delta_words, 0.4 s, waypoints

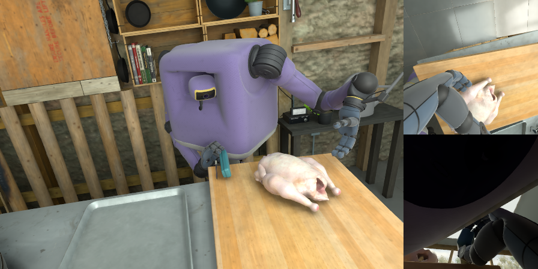R 21 482 918, 61 -21 -76, -29 -96 2, 29, tips 17 14 106, 26 59 107, 7 59 107. L 364 373 727, -81 22 -55, -17 -98 -13, 83, tips 17 11 104, 26 -92 106, 7 -92 106. Camera 1448, -5 39 92, 99 11 0

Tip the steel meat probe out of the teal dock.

R right 14 up 26 near 4 tipaway 1 tipleft 15 close 15t505529492i500481493m500489497 L right 0t500500500i500500499m500500499
